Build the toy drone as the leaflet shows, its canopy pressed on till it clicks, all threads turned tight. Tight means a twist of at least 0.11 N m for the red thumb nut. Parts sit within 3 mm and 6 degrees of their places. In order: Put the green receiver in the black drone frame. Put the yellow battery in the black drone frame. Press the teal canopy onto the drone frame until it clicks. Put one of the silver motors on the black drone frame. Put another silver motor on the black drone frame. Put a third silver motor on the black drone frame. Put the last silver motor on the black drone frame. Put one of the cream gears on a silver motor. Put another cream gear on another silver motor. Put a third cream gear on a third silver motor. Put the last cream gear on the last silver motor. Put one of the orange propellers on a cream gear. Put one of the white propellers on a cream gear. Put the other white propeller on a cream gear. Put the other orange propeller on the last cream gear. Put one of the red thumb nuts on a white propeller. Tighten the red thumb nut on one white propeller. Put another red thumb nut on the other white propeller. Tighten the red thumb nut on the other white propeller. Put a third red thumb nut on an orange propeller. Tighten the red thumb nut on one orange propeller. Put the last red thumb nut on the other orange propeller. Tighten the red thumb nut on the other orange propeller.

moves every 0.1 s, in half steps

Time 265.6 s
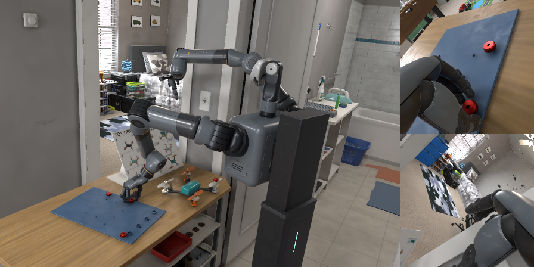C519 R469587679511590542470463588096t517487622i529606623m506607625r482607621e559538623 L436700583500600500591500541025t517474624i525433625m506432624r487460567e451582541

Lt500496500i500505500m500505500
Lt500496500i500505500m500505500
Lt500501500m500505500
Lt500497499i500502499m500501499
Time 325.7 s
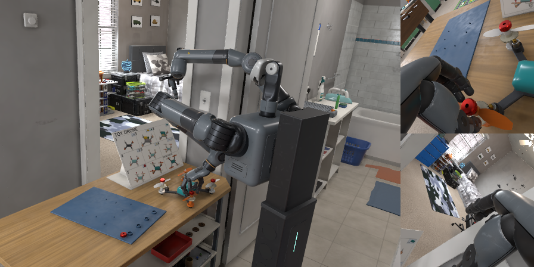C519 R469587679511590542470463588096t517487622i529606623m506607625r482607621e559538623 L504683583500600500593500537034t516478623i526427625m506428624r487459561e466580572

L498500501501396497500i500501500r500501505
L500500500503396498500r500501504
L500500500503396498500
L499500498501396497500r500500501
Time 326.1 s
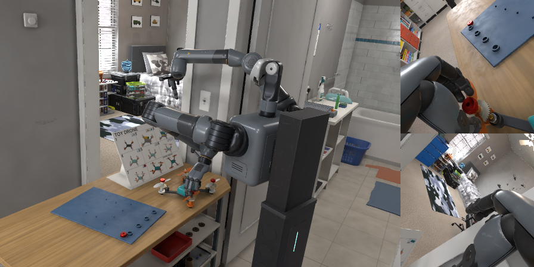C519 R469587679511590542470463588096t517487622i529606623m506607625r482607621e559538623 L504683583500600500538500593033t516478623i526428625m506428624r487460566e460589565

L497500499501398497500r500500501e470516448
L498500501503398498500
L500502500503396498500
L501500497503396498500
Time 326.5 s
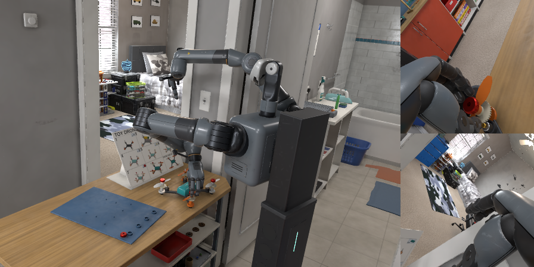C519 R469587679511590542470463588096t517487622i529606623m506607625r482607621e559538623 L505682584500600500460500592033t516478623i526428625m506428624r487460567e453593552

L499500498503396498500
L501500497503398498500
L502500499503398498500e485492405
L502500499503396498500
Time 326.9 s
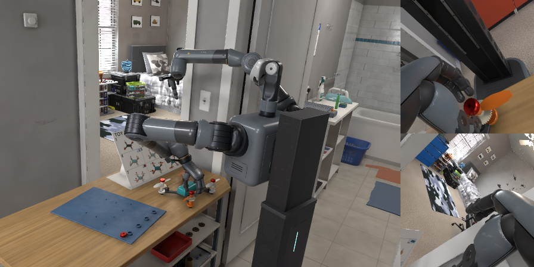C519 R469587679511590542470463588096t517487622i529606623m506607625r482607621e559538623 L505682584500600499406500535033t516478623i526428625m506428624r487460567e449593533

L502500499505396497500
L503498498506400498500
L503498498504420500500
L504498500503442498500
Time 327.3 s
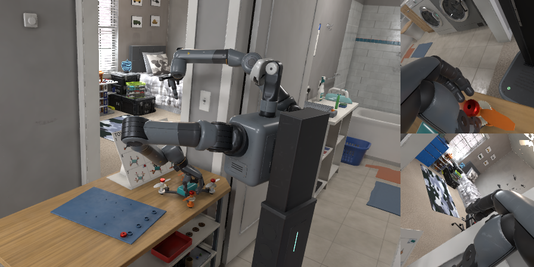C519 R469587679511590542470463588096t517487622i529606623m506607625r482607621e559538623 L505682584500600499405500468033t516478623i526428625m506428624r487460567e450590514

L504500502502470499500
hold
L500500500
hold
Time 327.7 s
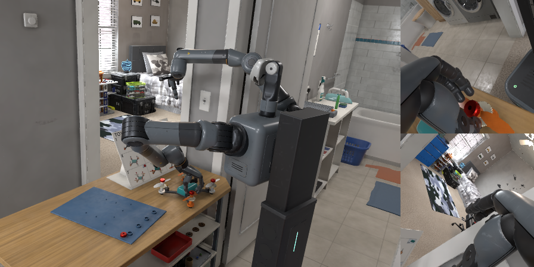C519 R469587679511590542470463588096t517487622i529606623m506607625r482607621e559538623 L505682584500600500408500461033t516478623i526428625m506428624r487460567e450589511

Lt501497500i500503500m500502500
L500500496t501495500i499505500m500504500
L497500495i499505500m500504500
L498500497t500496500i499506500m500504500
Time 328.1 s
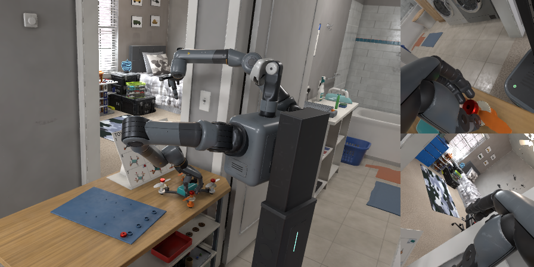C519 R469587679511590542470463588096t517487622i529606623m506607625r482607621e559538623 L505682583500600500408500461025t517474623i525433625m506432624r487460567e450589510

L499500498500502500500t500496500m500504500
Lm500504500
Lt500495499i500504499m500502500
L503500501500502500500t501485495i499509497m500506497r500500498
L500500500500506500500t502479493i499512496m500508496r500500497
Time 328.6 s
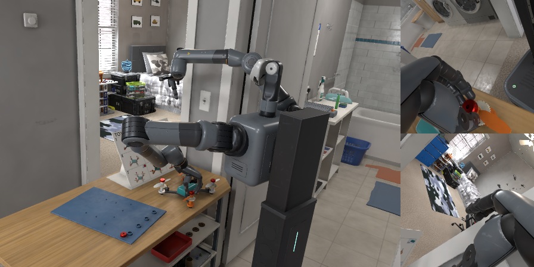C519 R469587679511590542470463588096t517487622i529606623m506607625r482607621e559538623 L505682583500600500407500462018t517471623i525437625m506436624r487460566e450589510

L500498500500524500500t502481494i499510497m500507497
L500498500499548503500i499512496m500508497r500500497
L500500500499576503500r500500497e489508566
L498500501498598501500r500500497
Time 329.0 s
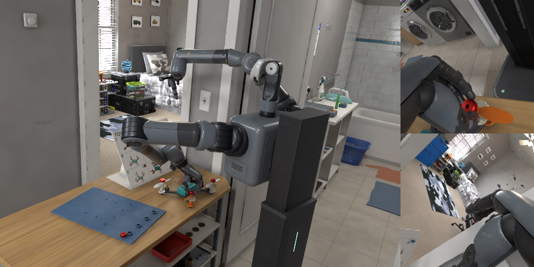C519 R469587679511590542470463588096t517487622i529606623m506607625r482607621e559538623 L505682583500600501400500497017t517470623i525437624m506437623r487460562e449591518

L498498501497606502500t502480493r500500497
L498498501497608502500
L500500500497608502500r500499497
L503498501498608504500e518494600
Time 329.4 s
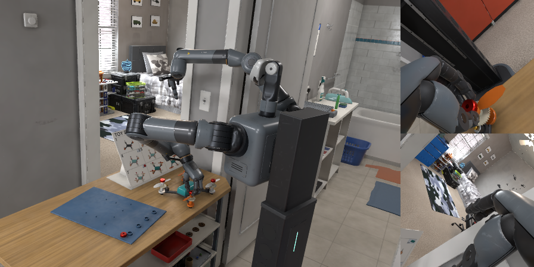C519 R469587679511590542470463588096t517487622i529606623m506607625r482607621e559538623 L504682583501600500430501571016t517470623i525437624m506437623r487460559e449594539

L503498501498608504500t502482494
L500498500498610504500i499511497m500507498r500499499
L500500500498610504500
L500498500499608503500t502484495m500506498r500499499
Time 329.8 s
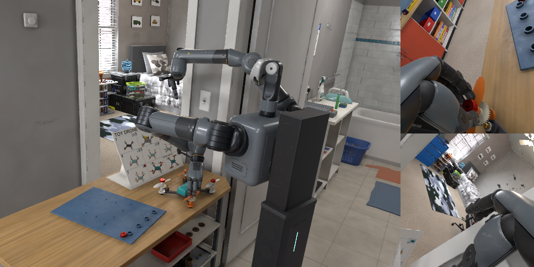C519 R469587679511590542470463588096t517487622i529606623m506607625r482607621e559538623 L504682583501600500505500600016t517470623i525437625m506437624r487458557e455592558

L502498499499608503500t501485496i499510497r500499499e536472560
L502498499499610503500t501486496m500505498
L502498499499610503500t501487496i499509497
L502498499499608503500t501488497i499508498m500504499
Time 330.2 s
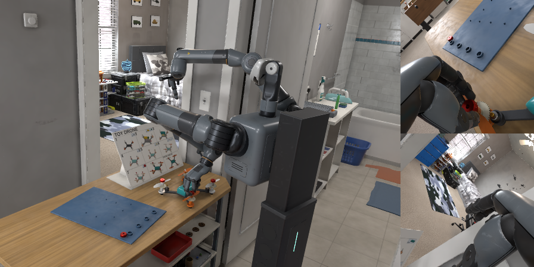C519 R469587679511590542470463588096t517487622i529606623m506607625r482607621e559538623 L504683583501600500577499563017t517470623i525437625m506437624r486457556e462585568

L502498499499608503500
L503498498499608503500
L503498498499608503500t501489497m500503498
L502500499499604503500t501490498i499507498m500503499
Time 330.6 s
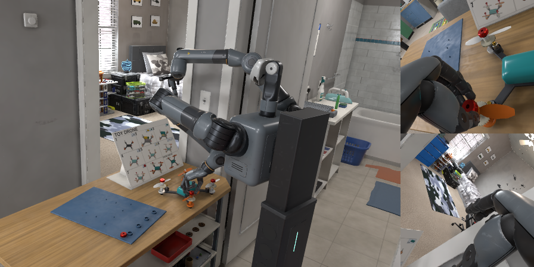C519 R469587679511590542470463588096t517487622i529606623m506607625r482607621e559538623 L504683583500600500599500486017t517470623i525437625m506436624r486457556e467575572

L501498497499586503500t500492498i500506498
L499498498499560503500m500502499e520454502
L499500498498532501500t500492498
L499498498t500493498
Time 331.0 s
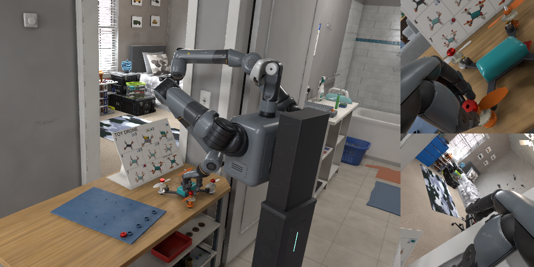C519 R469587679511590542470463588096t517487622i529606623m506607625r482607621e559538623 L504683582500600500581500441018t517471623i525437625m506436624r486457556e470566572

Lt501491498i499507498m500503499
Lt501490497m500504498
Lt501492498i500506498m500503499
L502498499502496499500t500497500i500502500m500501500
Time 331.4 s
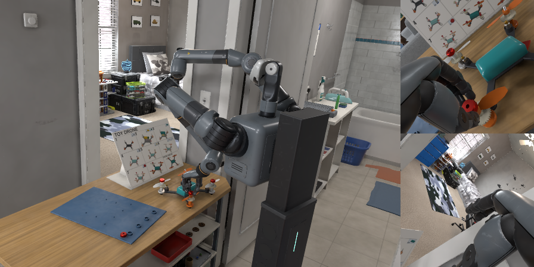C519 R469587679511590542470463588096t517487622i529606623m506607625r482607621e559538623 L504683582500600500581500441018t517470623i525437625m506436624r486457556e470566572

L503498501502492499500t500501500i500499500m500499500
L503498501500482500500t500502500i500499500m500499500
L503500501500468500500t500502500i500498500m500498500
L503500501500456500500t500503500i500498500m500498500
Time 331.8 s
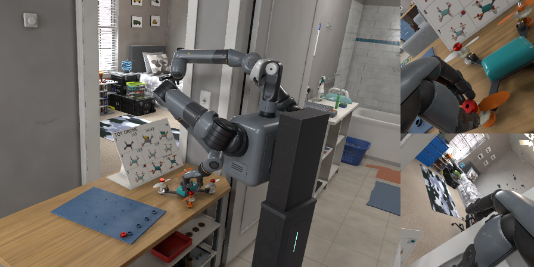C519 R469587679511590542470463588096t517487622i529606623m506607625r482607621e559538623 L504683582500600500591500458022t517473623i525434625m506433625r486457556e469569572

L500500500502448499500t500506500i501493500m500494500r500501502
L498500501502426499500t500505500i501493499m500494499r500501505
L498500501501406497500i500496499m500496500r500503506
L498502501501398497500m500499500r500502506
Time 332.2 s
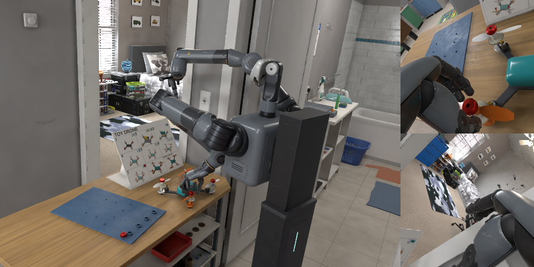C519 R469587679511590542470463588096t517487622i529606623m506607625r482607621e559538623 L504682582500600500598500517033t517478623i526428624m506427624r487460562e466578572

L498502501502396499500m500501500r500501505
L500500500502396499500r500500504e477536479
L499500498501396497500m500501500
L497500499502396496500
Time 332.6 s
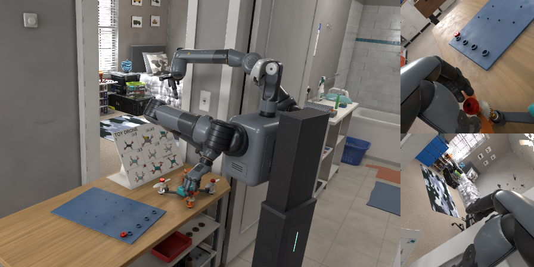C519 R469587679511590542470463588096t517487622i529606623m506607625r482607621e559538623 L504682583500600500556500583033t517478623i526428624m506428624r487460566e461587567

L498502501503398498500
L499502498502398499500
L499500498502396496500e472518437
L499500498502396496500
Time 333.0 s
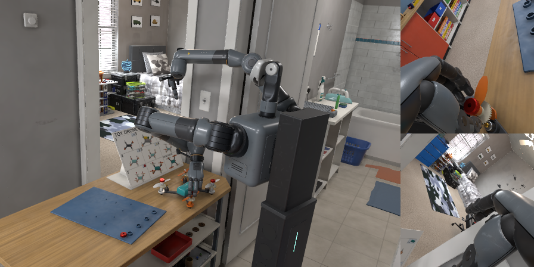C519 R469587679511590542470463588096t517487622i529606623m506607625r482607621e559538623 L504682583500600500479500598033t517478623i526428624m506428624r487460566e454592555

L500500500503396498500
L502500499503398498500
L501500497503398498500e480494408
L502500499503396498500
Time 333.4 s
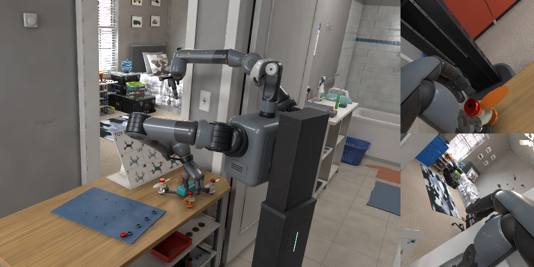C519 R469587679511590542470463588096t517487622i529606623m506607625r482607621e559538623 L504682583500600499415500553033t517478623i526428624m506428624r487460566e449593537

L503500498503396498500
L503500498504396500500
L502500499504400500500
L502500499503420498500
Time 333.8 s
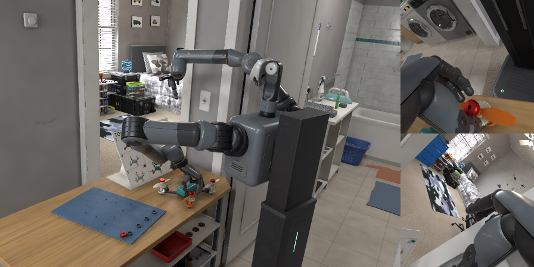C519 R469587679511590542470463588096t517487622i529606623m506607625r482607621e559538623 L505682583500600499402500479033t517478623i526428624m506428624r487460566e449591516

L504498500503444498500
L504498500504470500500
L503500501
hold
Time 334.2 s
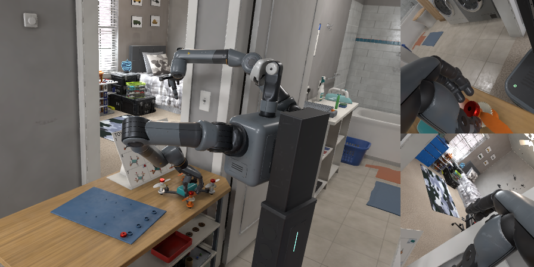C519 R469587679511590542470463588096t517487622i529606623m506607625r482607621e559538623 L505682583500600500408500460033t517478623i526428624m506428624r487460566e451589509

hold
Lt500497500i500502500m500502500
Lt500495500i500504500m500504500
L502500499500502500500m500504500
Lt500501500i500504500m500504500
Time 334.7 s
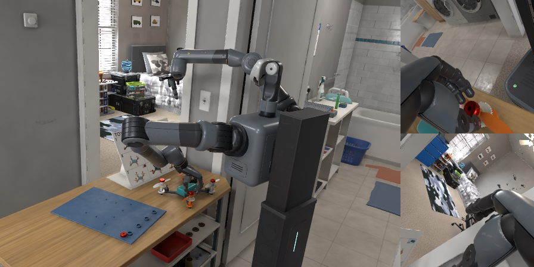C519 R469587679511590542470463588096t517487622i529606623m506607625r482607621e559538623 L505682583500600500408500461027t516476624i525432624m506432624r487460566e451589509

L500500500500502500500i500504500m500504500
Li500504500m500504500
L500500500500502500500t501495499i500501500m500501500
L500500500500506500500t502480495i499507498m500507497r500499498
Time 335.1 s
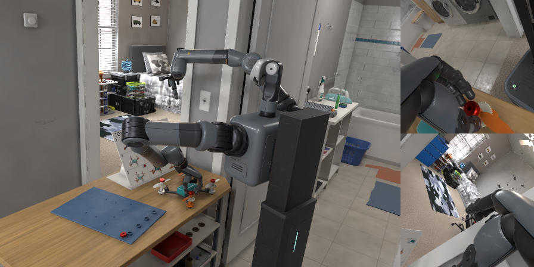C519 R469587679511590542470463588096t517487622i529606623m506607625r482607621e559538623 L505682583500600500407500463023t517476623i525436624m506436624r487460566e450590510

L500500500498524501500t504466488i499514495m500513494r500500497
L500500500498548501500t505459481i498519492m500518491r500500497e492504543
L501500502498576501500t504467485i499517493m500515493r500500497
L501500502498596501500t504468486i499518493r500500497
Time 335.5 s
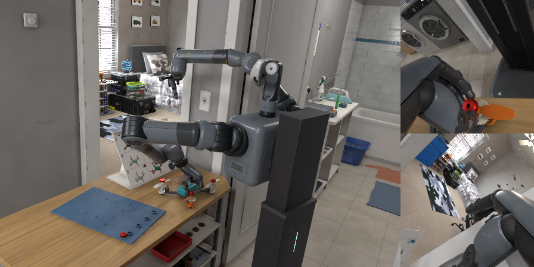C519 R469587679511590542470463588096t517487622i529606623m506607625r482607621e559538623 L505682583501600500400500507015t517469622i525436624m506438623r487460562e449591518

L498498501497606502500t504471488i499516494m500514494r500500497
L498498501498608504500t503474490i499514495m500512495r500500497
L500500500498608504500t503478492i499511496m500510496
L500500500498610504500t502481494i499510497m500508497r500499497e518496600
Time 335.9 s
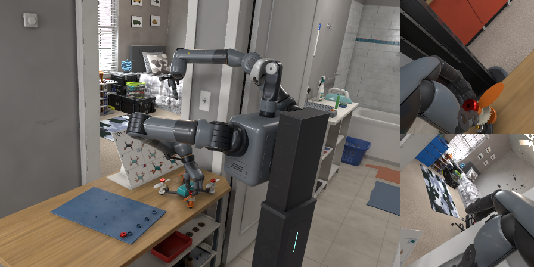C519 R469587679511590542470463588096t517487622i529606623m506607625r482607621e559538623 L504682583501600500437500578016t517470623i525436624m506438623r487460559e449594539

L500500500498610504500t502483495
L499498503498608504500t501485496i499509498m500507498
L499500503498608504500m500506498r500499499
L500500500498608504500t501486496
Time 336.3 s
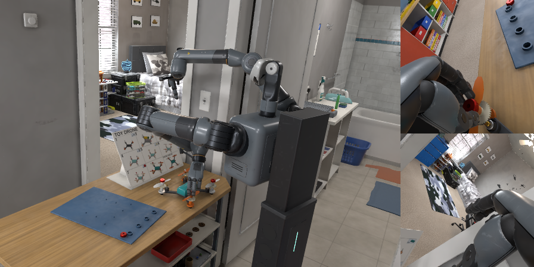C519 R469587679511590542470463588096t517487622i529606623m506607625r482607621e559538623 L504682583500600500515500599017t517470623i525436624m506438624r487458557e455592557

L500500500499608503500t501486496r500498499e536472560
L501500502499608503500t501487496i499508498
L501498502498608504500
L501498502498608504500m500506498
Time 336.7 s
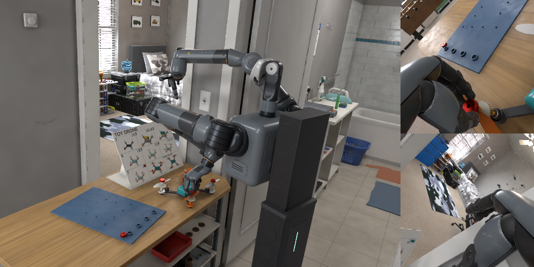C519 R469587679511590542470463588096t517487622i529606623m506607625r482607621e559538623 L504683583500600500584500555017t517470623i525436625m506437624r486457556e462585568

L500500500499608503500
L502500499498608501500
L503498501499608503500
L502498499499604503500
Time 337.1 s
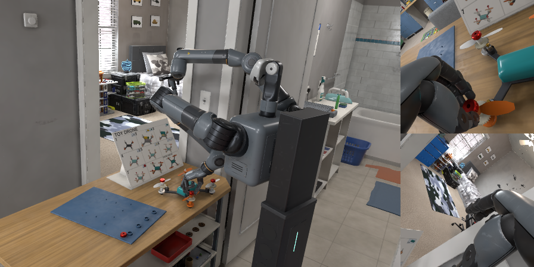C519 R469587679511590542470463588096t517487622i529606623m506607625r482607621e559538623 L504683582500600500597500475017t517470623i525436625m506437624r486457556e467575572

L502498499499584503500
L499498498498558501500e518458498
L499498498498530501500
Lt502488497
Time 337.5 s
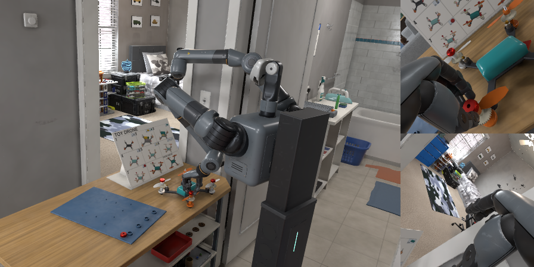C519 R469587679511590542470463588096t517487622i529606623m506607625r482607621e559538623 L504683582500600500581500441017t517470623i525436625m506437624r486457556e470566572

L500500500500500500500
hold
Lt501491498i500506498m500504498
L500498500500498500500t500497499i500502499m500501499
L500500500500492500500t500501500i500499500m500499500
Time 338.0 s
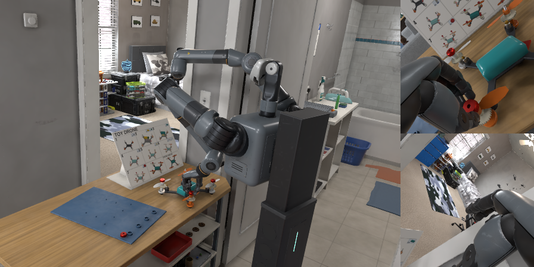C519 R469587679511590542470463588096t517487622i529606623m506607625r482607621e559538623 L504683582500600500581500442018t517471623i525436625m506437624r486457556e470566572

L503500501502480499500t500501500i500499500m500499500
L503498501502468499500t500501500i500498500m500498500
L503500501500458500500t500502500i500498500m500498500
L503500501500448500500t500506500i501493500m500494500r500501502
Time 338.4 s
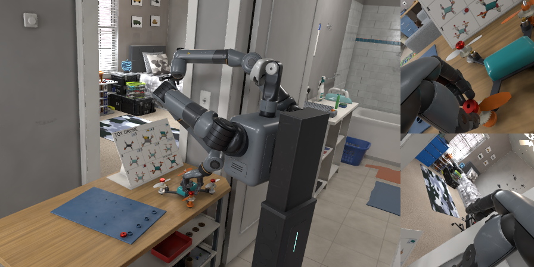C519 R469587679511590542470463588096t517487622i529606623m506607625r482607621e559538623 L504683582500600500592500462022t517473623i525434625m506434624r486457556e469571573

L500500500502426499500t500505500i501495500m500493500r500502506
L498500501503406498500r500503506
L498502501501396497500m500498500r500502507
L498502501501396497500r500501505
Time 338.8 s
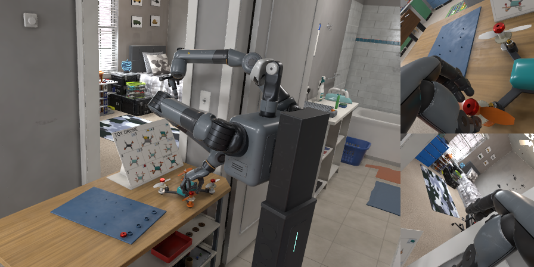C519 R469587679511590542470463588096t517487622i529606623m506607625r482607621e559538623 L504683582500600500596500527033t517477623i526429625m506428624r487460563e465581571

L498500501501396497500m500501500
L497500499501396497500r500500502e476530470
L499502498502396499500
L500500500503398498500
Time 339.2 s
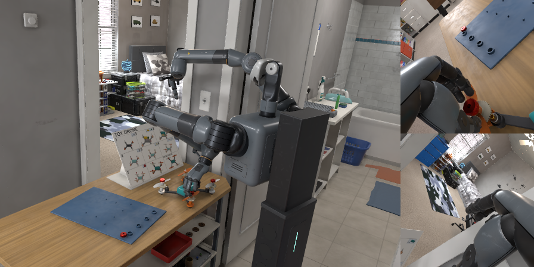C519 R469587679511590542470463588096t517487622i529606623m506607625r482607621e559538623 L504682583500600500555500583032t517478623i526429625m506428624r487460566e459589565

L499500498503398498500
L499500498502396496500
L499502498502396496500
L499502498503398498500
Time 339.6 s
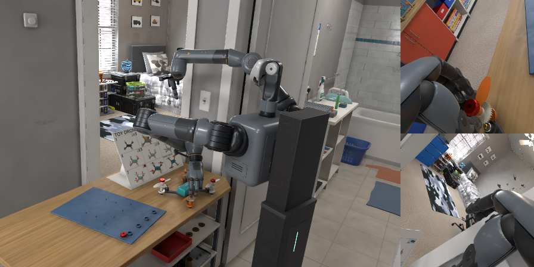C519 R469587679511590542470463588096t517487622i529606623m506607625r482607621e559538623 L504682583500600500469500595032t517478623i526429625m506429624r487460566e452594551

L502500499503398498500e476502416
L502500499503396498500
L501500497503396498500
L501500497503396498500
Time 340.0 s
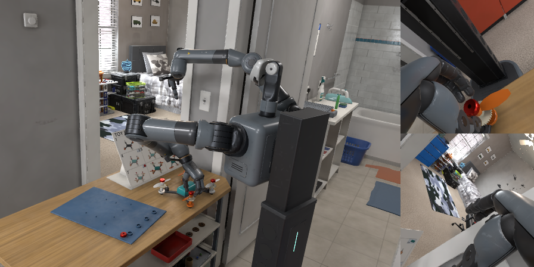C519 R469587679511590542470463588096t517487622i529606623m506607625r482607621e559538623 L504682583500600499410500544032t517478623i526429625m506429624r487460566e448594531

L502500499503396498500e502480406
L504500500504400500500
L504500500504420500500
L504498500503444498500
